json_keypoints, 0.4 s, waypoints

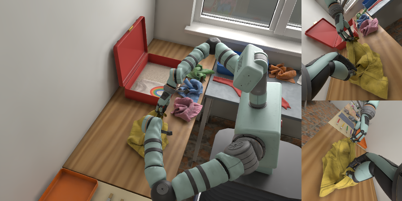R 492 -87 135, 0 0 -100, 42 91 0, 0, tips 14 36 102, 20 49 105, 3 49 105. L 492 86 135, -1 0 -100, -43 90 0, 0, tips 9 -41 101, 17 -44 104, 3 -50 105. Base. Camera 232 958 1171, 22 -71 -67, -94 -34 4
{"right": {"points": [491.6, -87.7, 254.5, 487.3, -96.5, 134.5, 495.9, -78.1, 134.5], "thumb": [14.3, 36.3, 102.0], "index": [19.9, 49.4, 104.9], "middle": [2.9, 49.0, 104.8]}, "left": {"points": [492.7, 86.5, 254.7, 487.8, 95.4, 134.7, 496.4, 77.3, 134.7], "thumb": [8.8, -40.9, 101.2], "index": [17.0, -43.8, 103.9], "middle": [3.0, -49.6, 105.0]}, "base": [0.0, 0.0, 0.000]}

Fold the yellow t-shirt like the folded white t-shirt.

{"right": {"points": [515.0, -86.0, 270.7, 509.6, -95.1, 150.8, 519.5, -77.8, 150.7], "thumb": [16.5, 58.6, 89.7], "index": [16.5, 30.4, 95.9], "middle": [3.9, 39.7, 100.2]}, "left": {"points": [514.5, 85.5, 269.9, 509.6, 94.1, 149.9, 519.6, 76.8, 149.9], "thumb": [15.8, -62.8, 88.2], "index": [16.6, -27.2, 95.0], "middle": [3.9, -38.3, 99.7]}}
